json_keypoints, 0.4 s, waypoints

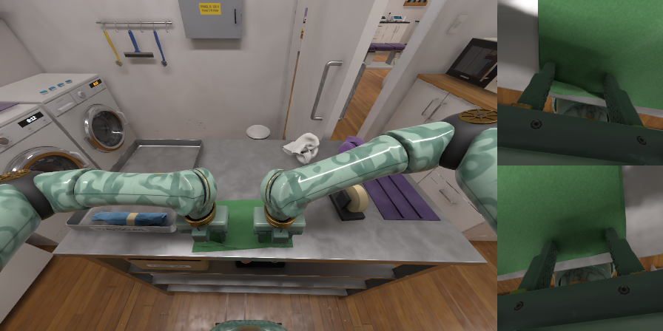R 343 -67 19, -1 0 -100, 0 -100 0, 58. L 346 103 19, 0 -1 -100, 0 -100 1, 58. Base. Head 0 45. Camera 163 0 477, 71 0 -71, 0 -100 0
{"right": {"points": [343.8, -67.4, 138.5, 342.8, -28.1, 18.6, 342.6, -106.5, 18.5]}, "left": {"points": [346.8, 104.2, 139.2, 346.3, 64.2, 19.5, 346.3, 142.3, 18.9]}, "base": [0.0, 0.0, 0.000], "head": [0.000, 0.786]}

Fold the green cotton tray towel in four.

{"right": {"points": [333.8, -67.2, 162.2, 332.6, -28.0, 42.2, 332.4, -106.5, 42.2]}, "left": {"points": [336.1, 104.2, 163.4, 335.3, 64.3, 43.7, 335.3, 142.4, 43.1]}, "head": [-0.001, 0.786]}
